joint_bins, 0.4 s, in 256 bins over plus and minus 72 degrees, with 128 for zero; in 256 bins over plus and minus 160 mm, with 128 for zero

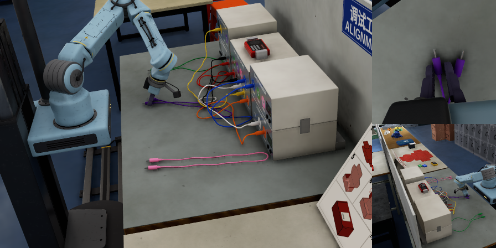R joints -54 66 -70 133 38 88 103, 350 47 15, -40 12 -91, 25 97 2, 17. Torso joints 486. Base. Camera 380 -1637 889, 5 86 -51, 99 -13 -11

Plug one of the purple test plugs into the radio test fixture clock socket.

128 128 128 128 128 128 128 1 128 128 128 128
